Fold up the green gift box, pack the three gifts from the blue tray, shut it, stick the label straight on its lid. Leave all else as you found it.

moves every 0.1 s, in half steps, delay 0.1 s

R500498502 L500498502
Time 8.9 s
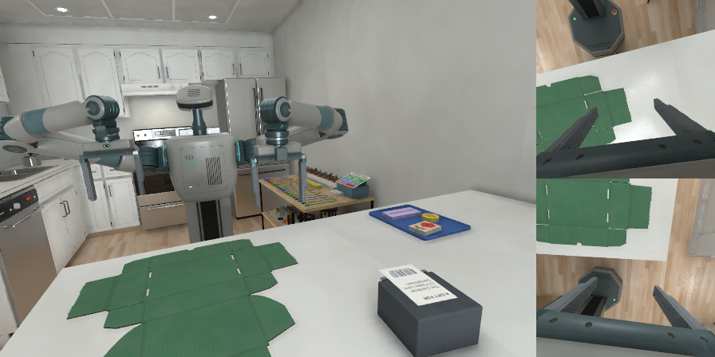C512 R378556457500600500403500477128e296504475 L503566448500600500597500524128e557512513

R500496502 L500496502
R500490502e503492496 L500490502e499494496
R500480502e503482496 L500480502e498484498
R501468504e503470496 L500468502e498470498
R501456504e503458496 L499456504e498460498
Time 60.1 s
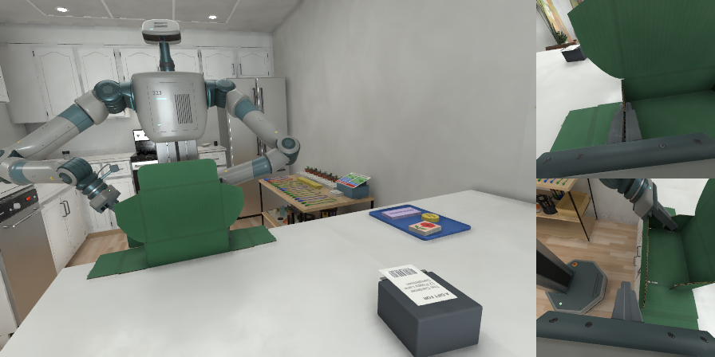C512 R385591469555582518531500405000e270531489 L460595452527550418405500469002e515538543

R522504411499500502500
R553498419
R580496439
R602496475
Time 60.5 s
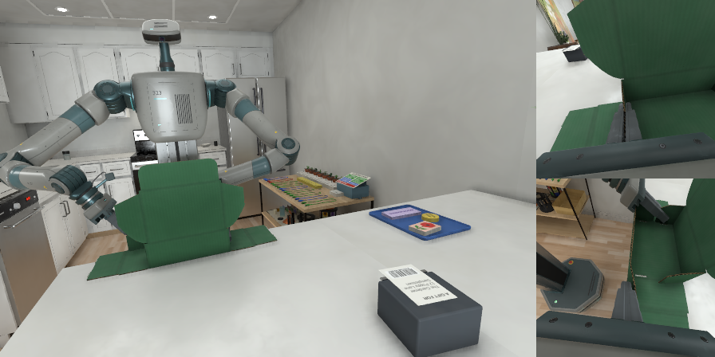C512 R388593457555582518531501405000e276533485 L460595452528550418405500468002e515539543

R607496512
R588496544
R565496561
R536498551
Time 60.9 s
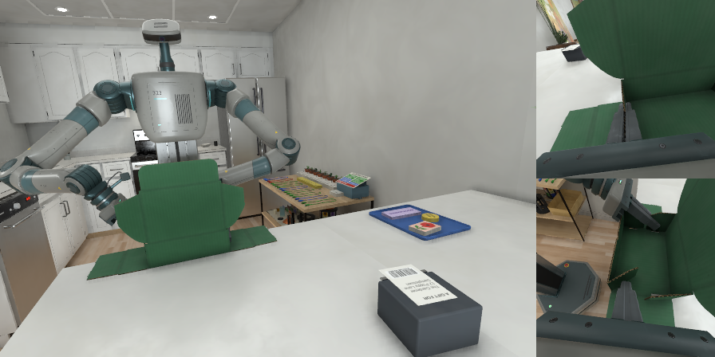C512 R403593455554582518531501405000e289538479 L460595452527550418405500469002e515538543

R517492531
R502466507497500497500
R494432490491500496500
R485404477486498496500
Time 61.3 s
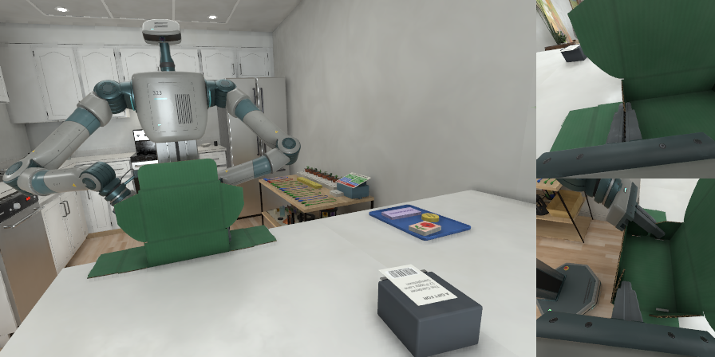C512 R407592461554582518531500405000e291540480 L460595452526550418405500470002e516538543

R478396473480494497500
R467414477470480504500
R453442481458466510500
R444468485450456516500
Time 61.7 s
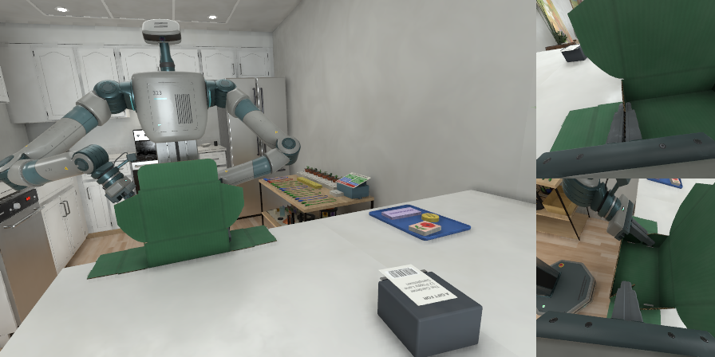C512 R404578457555583511533491406000e287533477 L460595452527550418405500469002e515538543

R439486488445450521500
R439494490444448522500
R440496490447448521500
R456496493460462516500
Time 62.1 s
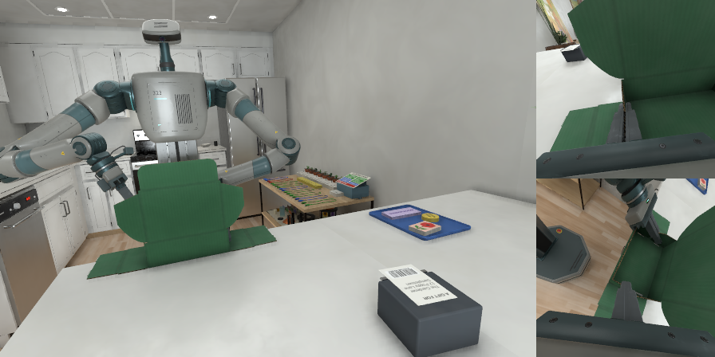C512 R395575454545589500556471422000e283526474 L460595452527550418405500469002e515538543

hold
hold
hold
hold
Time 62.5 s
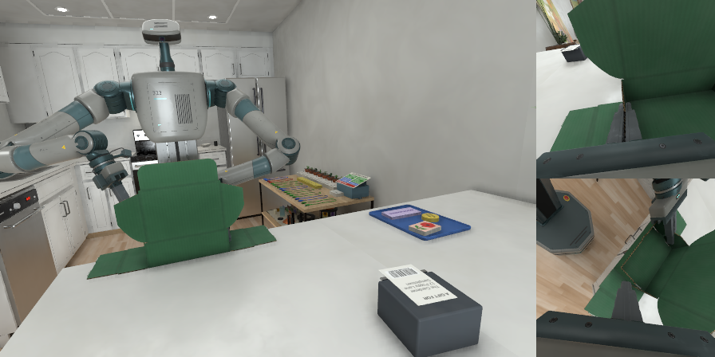C512 R390575453539592492570464438000e281523474 L460595452527550418405500469002e515538543

hold
R475514508483480510540
R451530514466462520540
R429544518451446528530
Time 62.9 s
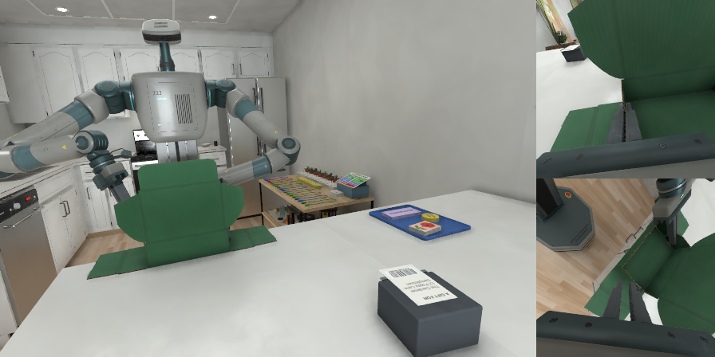C512 R389575453538592490573464443031e281523474 L460595452527550418405500469002e515538543

R421548518444440533500
R421548518442436532500
R421548518441436534500
R423548519441436534500
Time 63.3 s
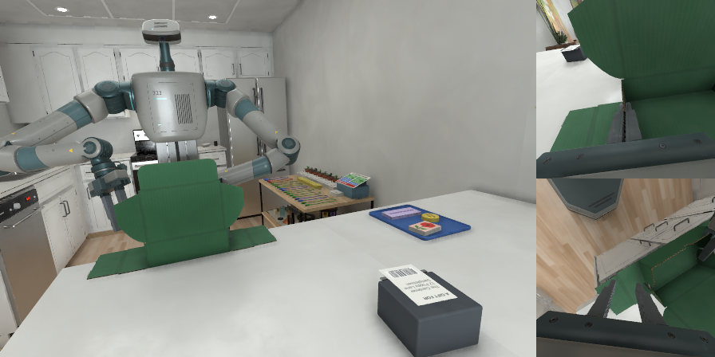C512 R377583456528592474592466479046e275521477 L460595452527550418405500469002e515538543

R423552517441438534500
R425566511439444534500
R427584501438452529500
R436602491442468524500
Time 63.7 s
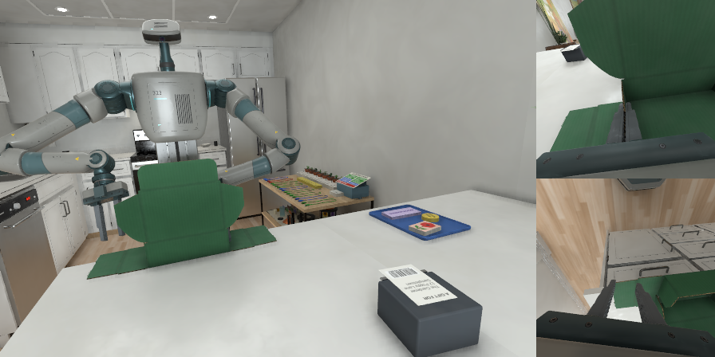C512 R365592458523586454597484518046e267521484 L460595452527550418405500469002e515538543

R449608480448482515500
R471582468463494509500
R493548455474498504500
R510518445485500500500
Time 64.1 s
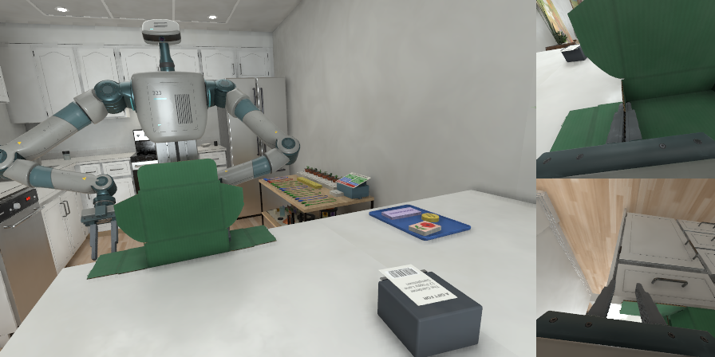C512 R357607454522574436595499531046e263528493 L460595452527550418405500469002e515538543

R517498443492500498500
R513460452501500496500
R509420465508500492500
R517388482516500488500
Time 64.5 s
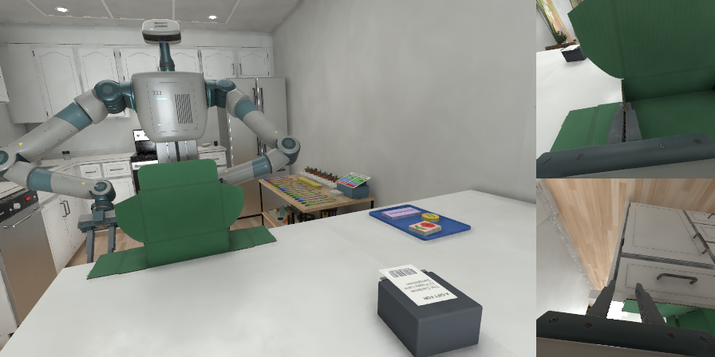C512 R359606446522571433595499531046e266529492 L460595452527550418405500469002e515538543

R531376494521500485500
R551376501524498479500
R571382506523498477500
R593392510522498473500
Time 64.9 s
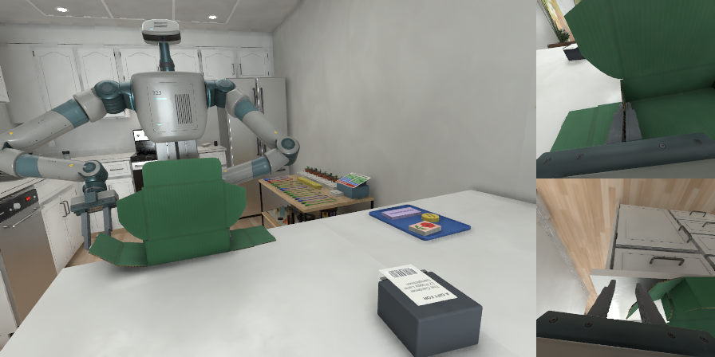C512 R363589444528576441595488530045e262519488 L460595452528550418406498467003e515539543

R612406515520498470500
R626424515517498467500
R635442515513500468500
R625466511501502473500
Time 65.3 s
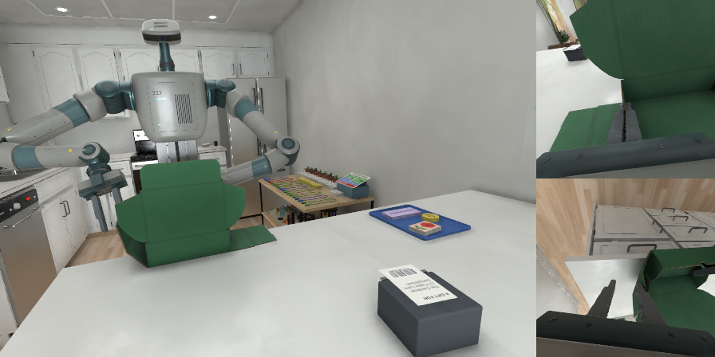C512 R380575446540576449591471529045e267517481 L460595452528550418405499468003e515539543

R612484507490506483500
R595506502477508492500
R581524499470510502500
R570538494466508512500
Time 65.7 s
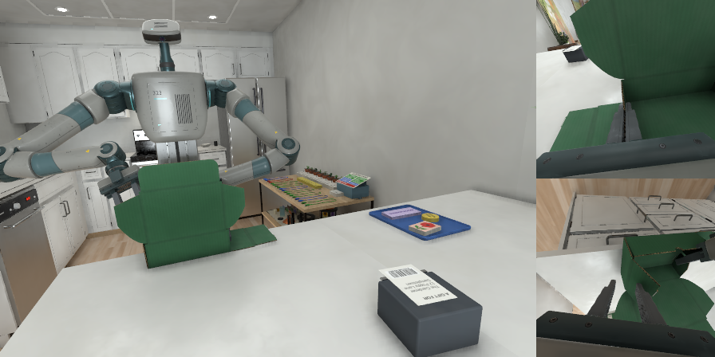C512 R396573446545570444589465529045e280526477 L460595452528549418405500468002e515538543

R562548485468508520500e611572494
R551556472476504529500
R540560459484502537500
R528562449492500539500
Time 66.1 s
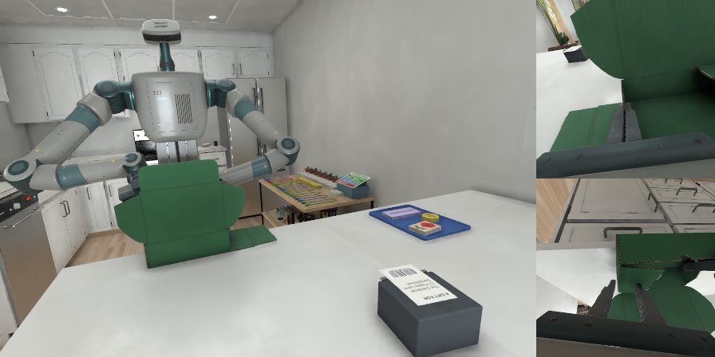C512 R406581443536564433593479530046e296538476 L460595452528549417405500468002e515539543

R523562446497500536500
R517562444499500529500
R516560446501500521500
R510544461
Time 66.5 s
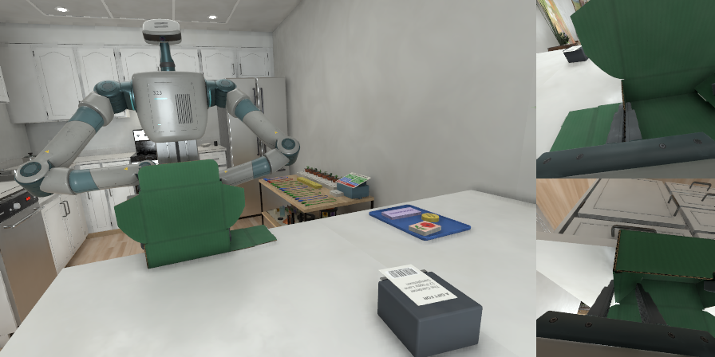C512 R409590435524569431595496530046e308540472 L460595452528549418405500468002e515539543

hold
R500510492
hold
hold
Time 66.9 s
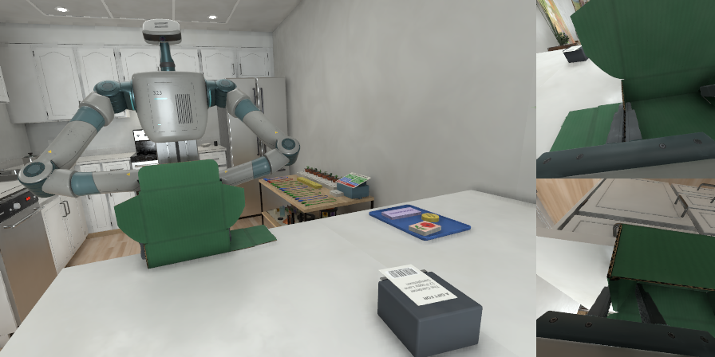C512 R410595431522570432595500530046e311540471 L460595452528549418405500468002e515539543

hold
R485500496499500502460
R473500493499500502460
R473498493500500500460
R482502497
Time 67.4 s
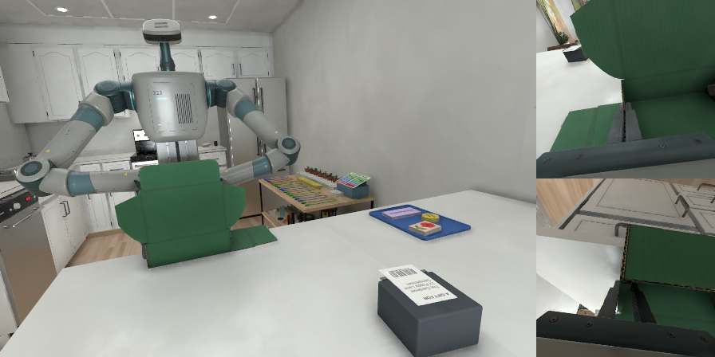C512 R408594430523569432595499531020e309539471 L460595452528550418405500468002e515538543

R492504500
hold
hold
hold
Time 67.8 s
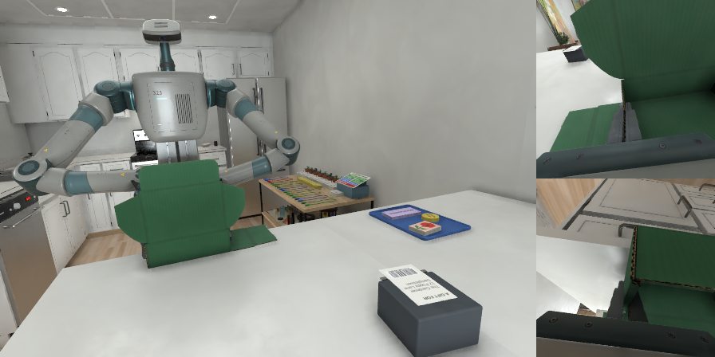C512 R407594430523569432595500531009e307539471 L460595452528549418405500468002e515538543

hold
L498500501502502501540
L498500501502502501540
L498500501502502501540
L500498500500500500510
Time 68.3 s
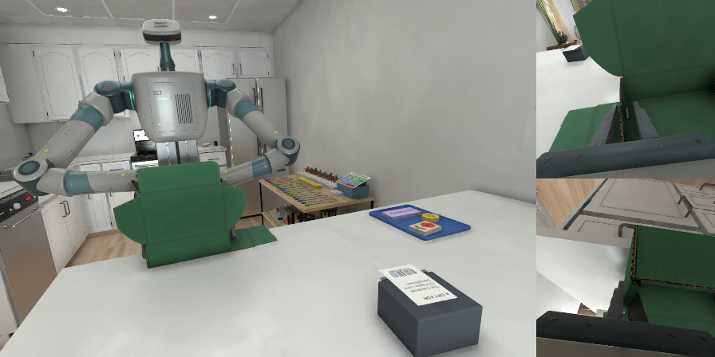C512 R407594430522569431595500531009e308539471 L460595452527550418405500469043e515539543

hold
hold
L499476504
L495436511
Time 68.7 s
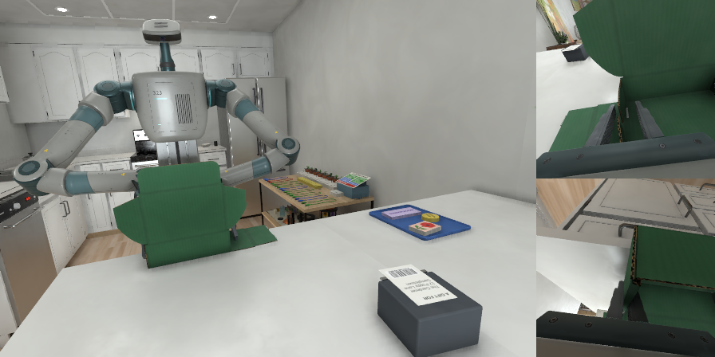C512 R407594430522569431595500531009e308539471 L460595452527550418405500469046e515538543

L497400520501500502500
L500380533503502503500e538448489
L520398559511500507500
L545436595524502512500
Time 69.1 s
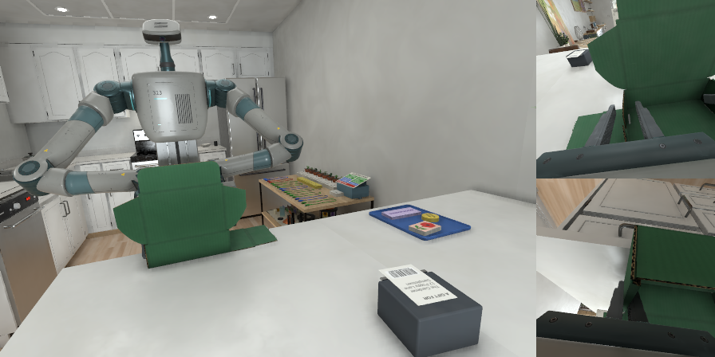C512 R407594430522569431595500531009e308539471 L460581455526551418405499469046e518534542

L568482628532500519500
L581518648538502522500
L577546653536502522500
L572572651532502519500
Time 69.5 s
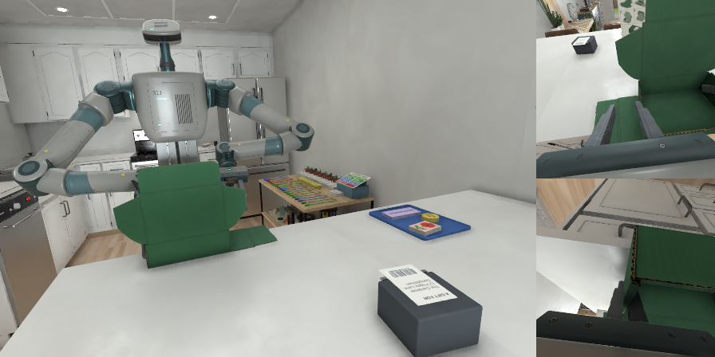C512 R407594430522569431595500531009e308539471 L470578473521565427405496469046e531525552

L563594639525500515500
L558610617519500507500
L554622585507500498500
L551630549497500487500
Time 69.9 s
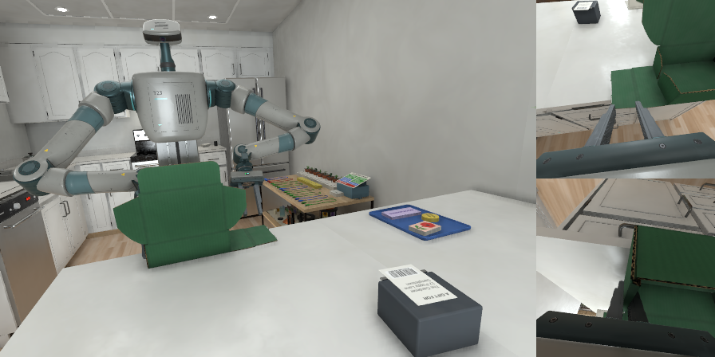C512 R407594430522569431595500531009e307539471 L480592493515575436405493469046e541520573

L546614512492500481500
L536576481491500485500e481532495
L528536458492500490500
L523510446493500494500
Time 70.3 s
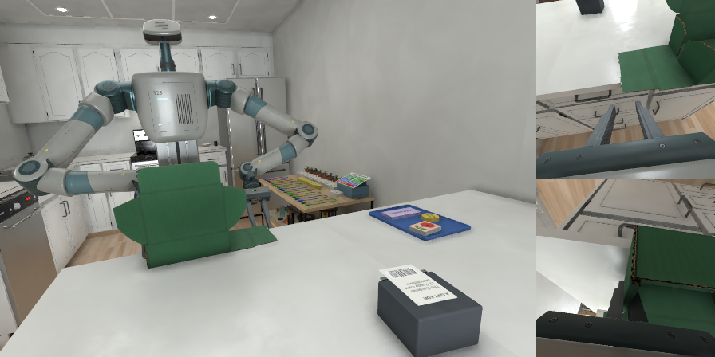C512 R407594430522569431595500531009e307539471 L487608495521572434405499469046e540526580

L520478447496500501500
L517438461500500508500
L505402472504500516500
L490382477506500522500
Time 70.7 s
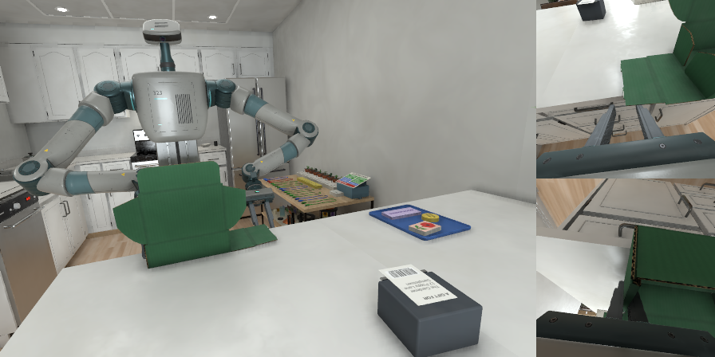C512 R407594429522569431595500530009e308539471 L490605487520571432405498469046e540524576

L468378473507502527500
L449378466506502531500
L431388457503502534500
L412400450501502535500e504462445
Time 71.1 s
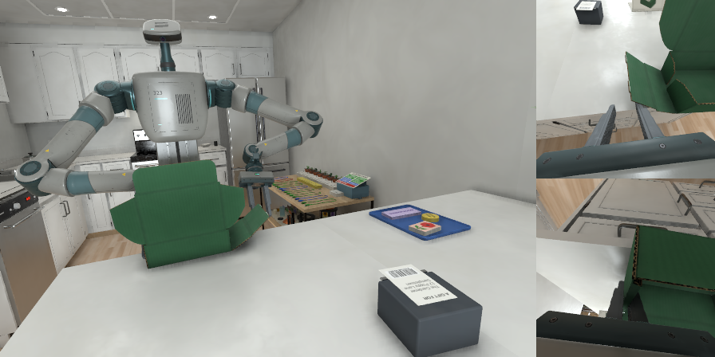C512 R407594429521570431596499528009e308539471 L486587483510576435406486469045e545514575

L398416440497502536500
L388434431493502535500
R499502504499494502500 L390454430487498527500
L400474432483496516500
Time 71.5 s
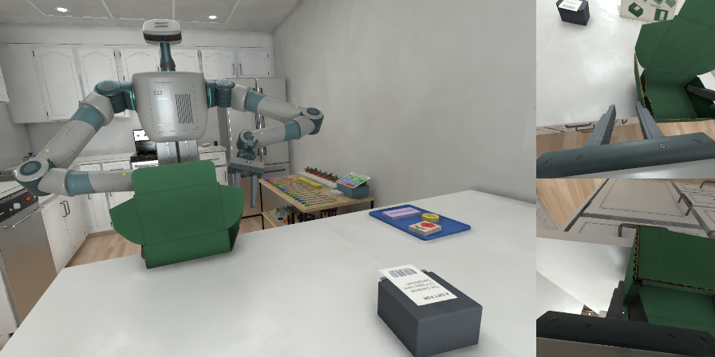C512 R406594429520570431596499527009e308539471 L471575475495575434410469471045e544510567

L415496438479492501500
L428516444477490486500
L441530451478490473500
L453544450482492466500
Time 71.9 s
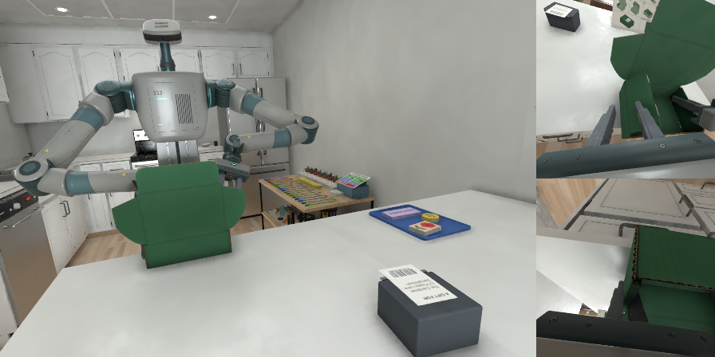C512 R406594429521569431596500529009e308539471 L459574465497568427411466471045e537518555

L468552448491494464500
L486558444504496462500
L500562444514498462500
L511562443519500466500
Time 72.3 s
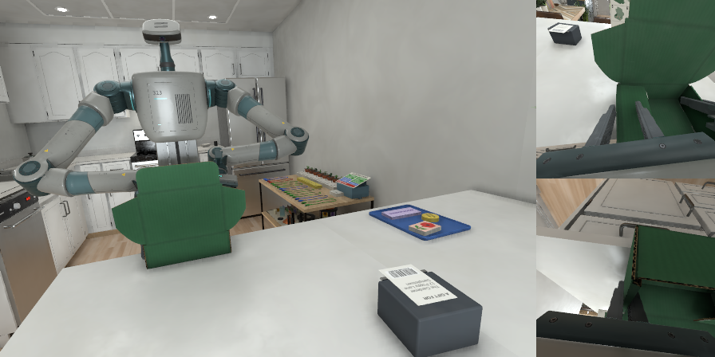C512 R406594429521569431596500529009e308539471 L454582457512564424407481470046e524529544

L517564444519500474500
L519564445515500481500
L519556453511500489500
L512538470
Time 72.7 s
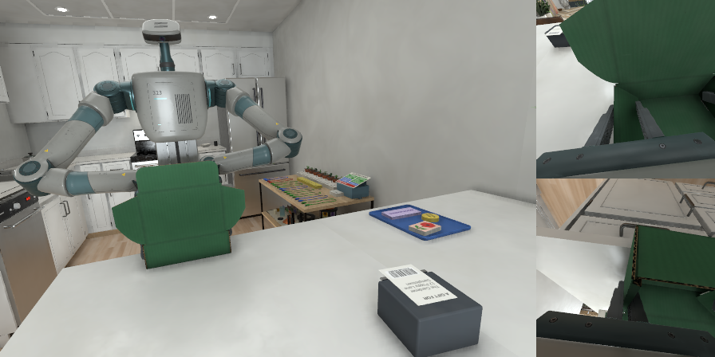C512 R406594429521569431596500529009e308539471 L456591448521569430405497469046e517529534

hold
L503506495501500498500
hold
hold
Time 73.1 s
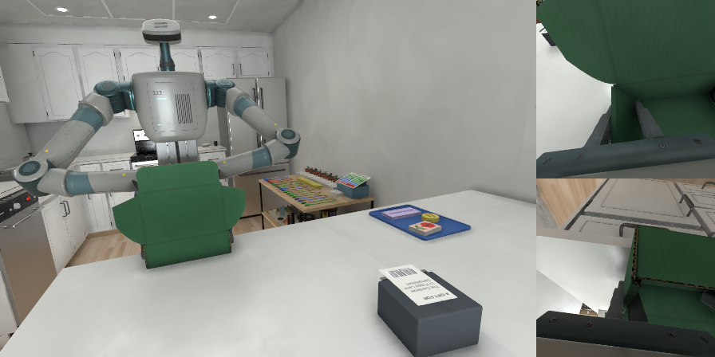C512 R406594429521569431596500529009e308539471 L457595446522570432405499469046e515530532

hold
L513498506500500500490
L526498511500500500490
L522498510500500500463
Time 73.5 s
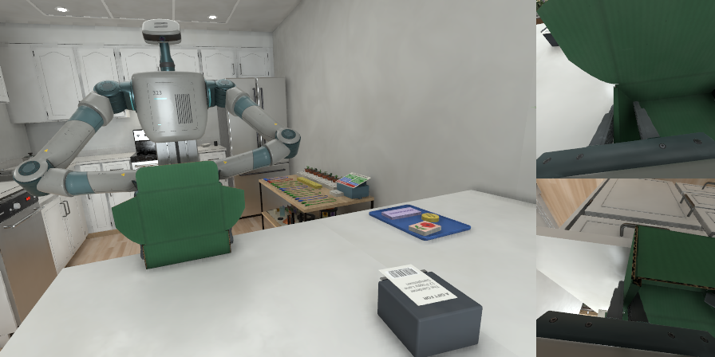C512 R406594429521569431596500530009e308539471 L458595446522570432405500469036e515529533

hold
hold
R503502505
hold
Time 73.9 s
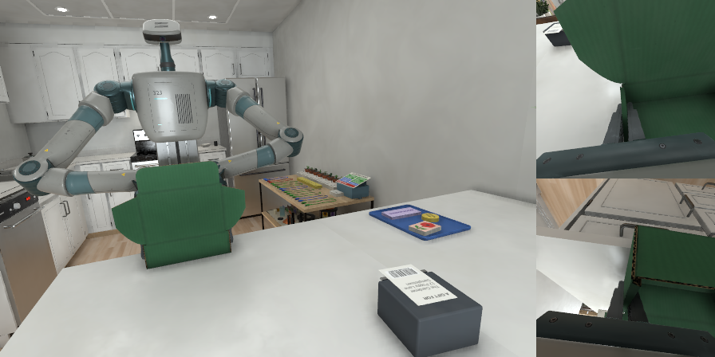C512 R406594429521569431595501530009e308539471 L461594447522569431405499469009e518528535

hold
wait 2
R511502480 L506502477
R520502458 L513502452
R528502435 L521502429
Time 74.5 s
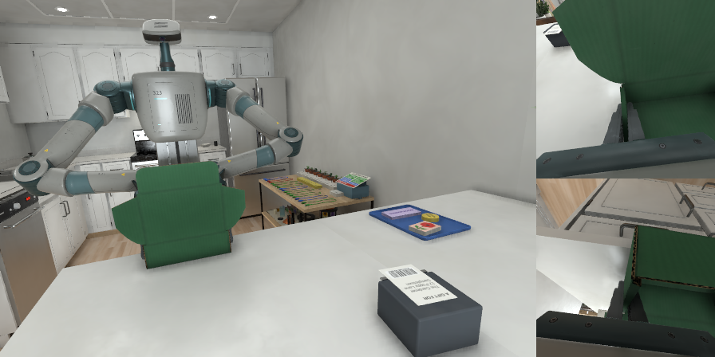C512 R406594429521569431595501530009e308539471 L461594447522569431405500470009e518528535

R530502425 L525502420
R533502424 L525502420
R532504426 L525502422
R528504435 L520502431
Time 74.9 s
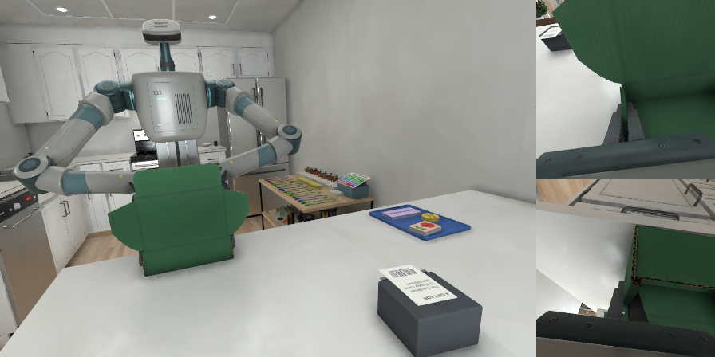C512 R410594418521570431595501530009e312536468 L465594436522569431405500470009e516526531

R522504448 L517502444
R515506467495498497500 L510502463
R510510484489498495500
R505514495485498494500
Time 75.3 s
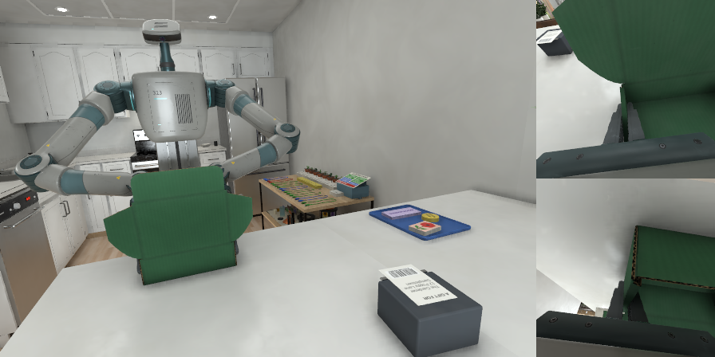C512 R413594409521569431595500530009e315534466 L468594427522569431405500470009e514524527

R504516499477498492500
R504520499473498491500
R504524501472498490509
hold
